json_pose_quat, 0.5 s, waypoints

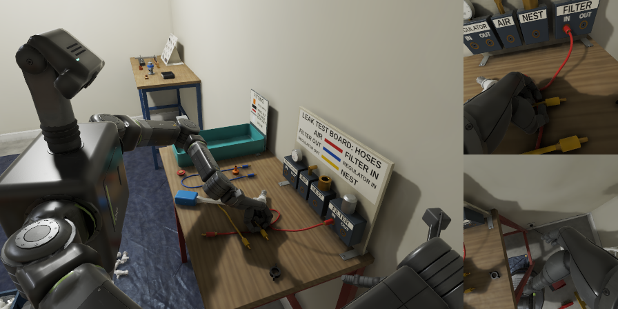R 571 -305 1053, -30 62 -72, 74 -32 -59, 96, tips 15 -12 123, 21 106 124, 4 106 125, -13 107 122, -28 104 102. L 478 84 851, 18 -42 -89, -93 -37 -2, 3, tips 18 -34 107, 18 -60 108, 7 -44 74, -10 -40 66, -21 -39 59. Base. Camera 258 -570 1549, 15 85 -51, 98 -18 0
{"right": {"position": [0.571, -0.305, 1.053], "rotation": [0.372, -0.813, -0.447, -0.019], "gripper": 0.096, "thumb": [0.015, -0.012, 0.123], "index": [0.021, 0.106, 0.124], "middle": [0.004, 0.106, 0.125], "ring": [-0.013, 0.107, 0.122], "little": [-0.028, 0.104, 0.102]}, "left": {"position": [0.478, 0.084, 0.851], "rotation": [0.126, 0.803, -0.547, 0.199], "gripper": 0.003, "thumb": [0.018, -0.034, 0.107], "index": [0.018, -0.060, 0.108], "middle": [0.007, -0.044, 0.074], "ring": [-0.010, -0.040, 0.066], "little": [-0.021, -0.039, 0.059]}, "base": [0.000, 0.000, 0.000]}

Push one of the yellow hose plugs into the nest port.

{"right": {"rotation": [0.371, -0.814, -0.447, -0.018]}, "left": {"position": [0.474, 0.082, 0.844], "rotation": [0.134, 0.803, -0.547, 0.194], "gripper": 0.000, "thumb": [0.018, -0.038, 0.106], "index": [0.017, -0.061, 0.108], "ring": [-0.010, -0.041, 0.067], "little": [-0.021, -0.040, 0.059]}}
